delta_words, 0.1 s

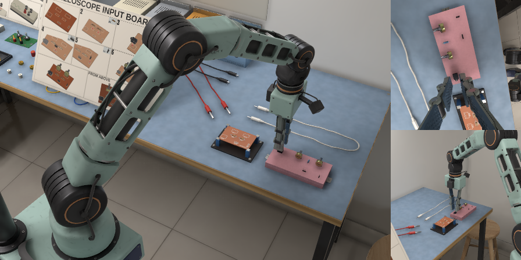R 224 910 911, 1 100 0, -49 0 -87, 19. Base. Camera 1752, 0 69 72, 100 1 0

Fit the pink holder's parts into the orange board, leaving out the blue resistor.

R down 12 tipaway 0 B500500500
